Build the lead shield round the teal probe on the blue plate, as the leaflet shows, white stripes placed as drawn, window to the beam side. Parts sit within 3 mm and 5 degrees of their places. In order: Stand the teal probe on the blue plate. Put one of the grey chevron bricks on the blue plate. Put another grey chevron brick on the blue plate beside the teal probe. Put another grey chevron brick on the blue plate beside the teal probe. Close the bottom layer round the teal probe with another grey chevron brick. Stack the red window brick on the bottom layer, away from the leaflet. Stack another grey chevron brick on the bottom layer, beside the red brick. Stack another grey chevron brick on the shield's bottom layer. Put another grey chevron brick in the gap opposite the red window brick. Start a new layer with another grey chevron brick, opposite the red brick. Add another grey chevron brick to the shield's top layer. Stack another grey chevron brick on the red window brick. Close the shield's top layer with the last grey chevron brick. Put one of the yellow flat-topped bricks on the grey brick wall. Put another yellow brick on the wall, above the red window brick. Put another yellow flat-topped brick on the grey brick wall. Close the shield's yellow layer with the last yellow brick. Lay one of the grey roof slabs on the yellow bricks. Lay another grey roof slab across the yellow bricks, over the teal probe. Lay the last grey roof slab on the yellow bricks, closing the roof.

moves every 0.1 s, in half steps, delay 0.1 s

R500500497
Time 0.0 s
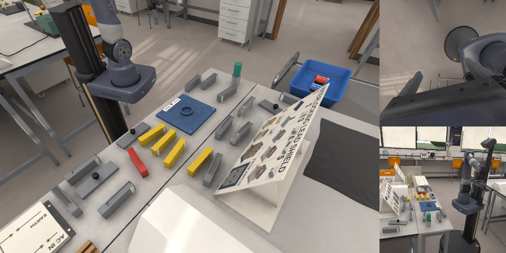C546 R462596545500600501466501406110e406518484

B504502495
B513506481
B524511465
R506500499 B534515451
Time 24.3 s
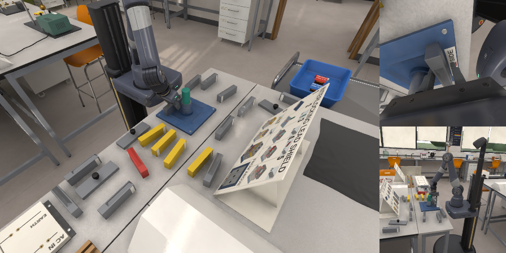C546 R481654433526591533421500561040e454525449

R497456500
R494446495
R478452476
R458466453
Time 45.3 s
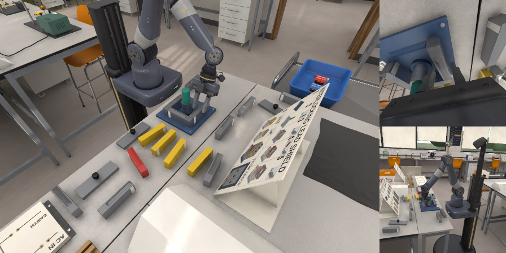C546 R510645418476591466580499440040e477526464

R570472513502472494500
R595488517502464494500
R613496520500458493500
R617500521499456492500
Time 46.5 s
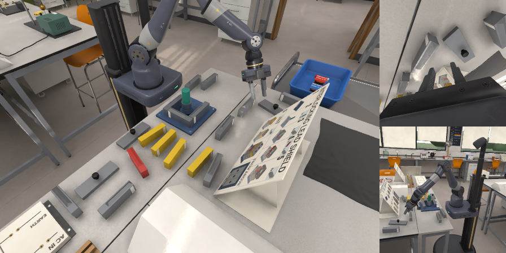C546 R583641431525586455594489531040e502540471

R617498521480456493500
R613498520479460494500
R608498519478462496500
R597498518479466494500
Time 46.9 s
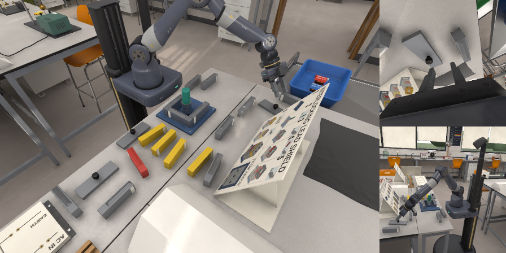C546 R609641435542578453579494560040e513551473

R579500515481474496500
R560504510485480496500
R538506506490486497500
R514504501
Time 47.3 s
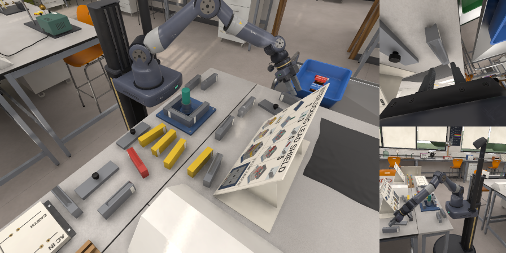C546 R623642438551571452569500573040e519559475

R503502500
R498500499
hold
hold
R498506499
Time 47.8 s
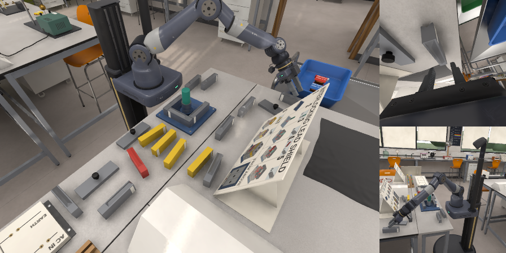C546 R624643438551571452568500573040e520560475

R498516499
R497532498
R496544499
R496546499
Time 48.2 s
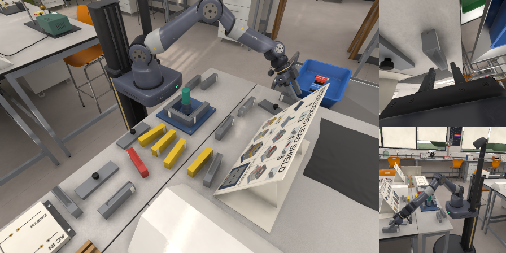C546 R624650438551571452568500573040e522564474

R497540500
R497528500
R497516500
hold
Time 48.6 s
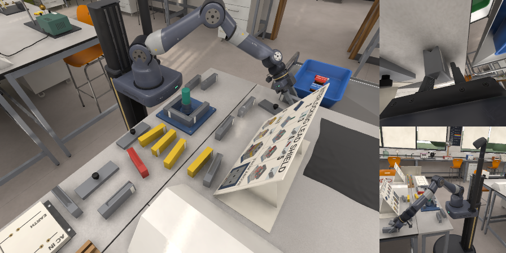C546 R624657438551571452568500573040e524567474

R498500499500498500500
hold
hold
R496498499500500500460
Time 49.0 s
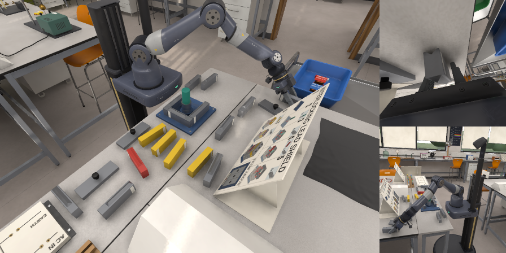C546 R624657438552571452568500573040e524567474

hold
hold
hold
hold
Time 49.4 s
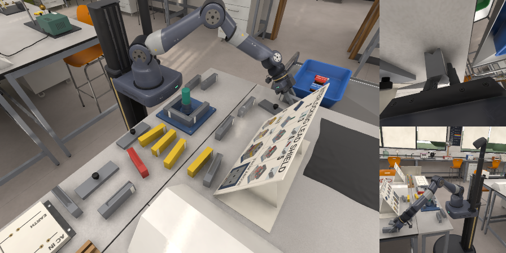C546 R623657438552571452568500573025e524567474

hold
R499496502
R499484502
R497468500
R493434502504502498500
R484406505508508496500
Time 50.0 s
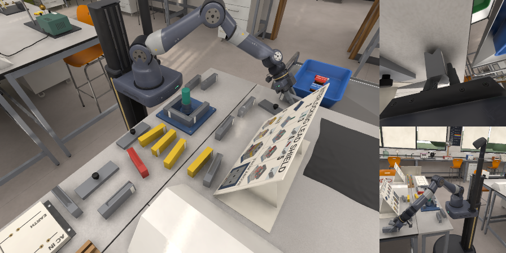C546 R623655438551572452568500573025e523566474

R461396515520520497500
R441406525531532496500
R423434532539542495500
R413466535544550498500
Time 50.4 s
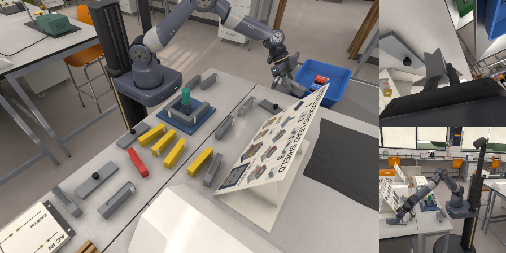C546 R612636443543581459583484554025e511549475

R407482533544554501500
R406486532543558503500
R404490528541562506500
R406490522537562508500
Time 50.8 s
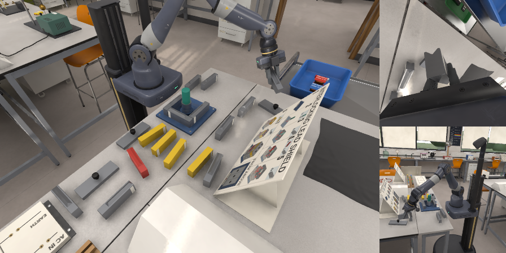C546 R591635450525593474597476506025e502540475

R407492517533562510500
R404490515530566513500
R404488511528566516500
R404488508526566519500
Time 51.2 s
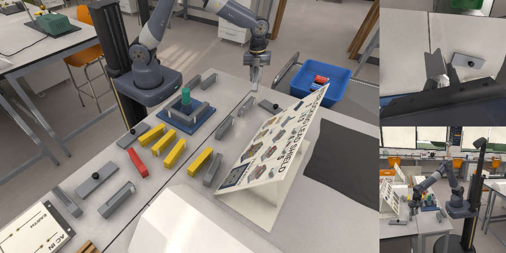C546 R574635454509599487591487462025e497535474

R405490503522566521500
R403490502518568523500
R404488498514568528500
R402486494512568531500
